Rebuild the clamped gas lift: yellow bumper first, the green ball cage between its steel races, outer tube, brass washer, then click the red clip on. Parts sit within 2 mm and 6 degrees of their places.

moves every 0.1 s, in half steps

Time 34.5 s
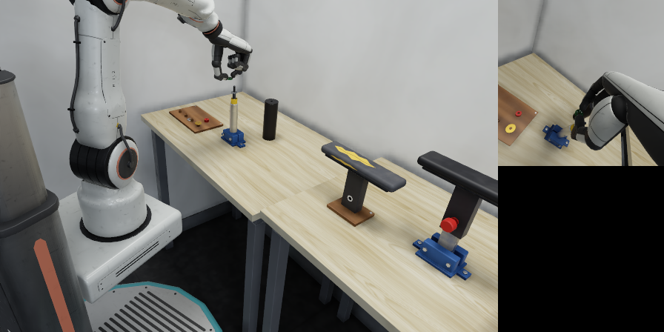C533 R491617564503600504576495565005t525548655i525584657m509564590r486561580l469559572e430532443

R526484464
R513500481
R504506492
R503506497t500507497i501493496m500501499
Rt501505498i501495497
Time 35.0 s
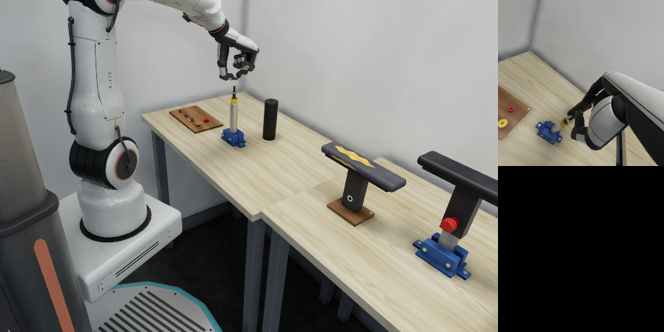C533 R495617559503600503575495566005t525548655i525584657m509564589r486561580l469559572e429531440

hold
hold
R497502499t500505498i501495498
R497506499
R497508499
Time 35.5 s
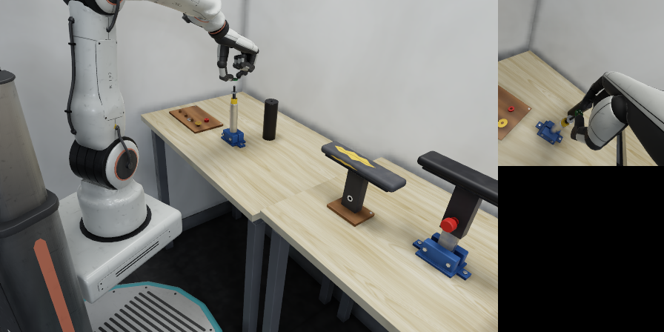C533 R495617559503600503575496566005t525548655i525584657m509565589r486561580l469559572e429531440

R497508499
R499510498
R499510498
R499510498
R499508498
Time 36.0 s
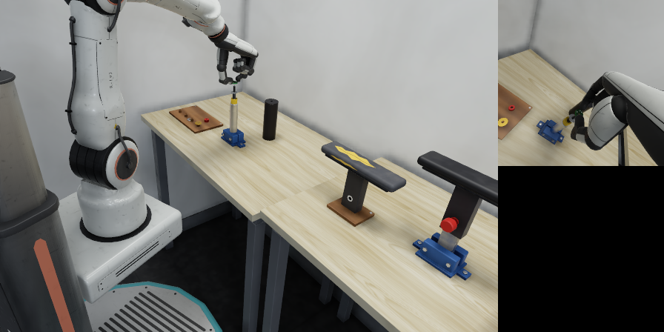C533 R494620559503600503575496566005t525548655i525584657m509565589r486561580l469559572e430531440

R499508498
R501508497
R499510498
R499510498
R499508498
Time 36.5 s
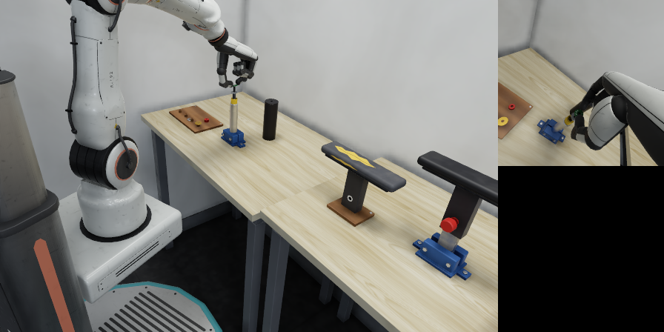C533 R494623559503600503575495566005t525548655i525584657m509565589r486561580l469559572e430531441

R499510498
R499498498t501506498i501494497
hold
hold
hold
